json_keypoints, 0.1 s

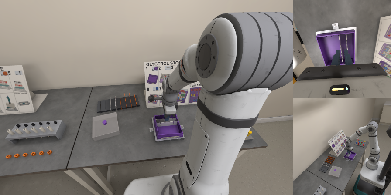R 421 -22 884, 0 0 -100, 100 -5 0, 14. Base. Camera 4 139 1439, 73 -9 -68, -12 -99 0
{"arm": {"points": [420.8, -21.3, 1004.3, 403.7, -20.8, 884.3, 437.9, -22.4, 884.3]}, "base": [0.0, 0.0, 0.000]}

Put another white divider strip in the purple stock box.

{"arm": {"points": [446.1, 15.8, 1016.3, 428.6, 19.0, 896.3, 462.3, 12.2, 896.2]}}
